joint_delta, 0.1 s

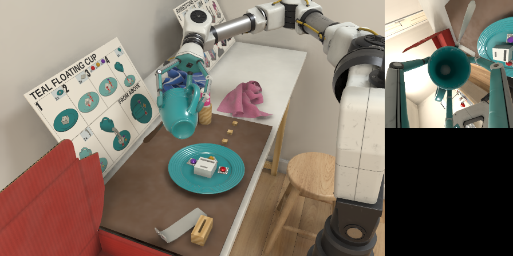R joints 102 56 -101 109 -28 53 -20, 457 29 219, -24 86 -45, -77 -45 -46, 89, tips 0 -52 199, 44 26 199, -43 26 199. Torso joints 245. Base. Camera 106 698 689, 35 -74 -57, -90 -43 0

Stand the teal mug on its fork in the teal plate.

R522556476557521469613485t500547490i451463483m549459480 B500500500
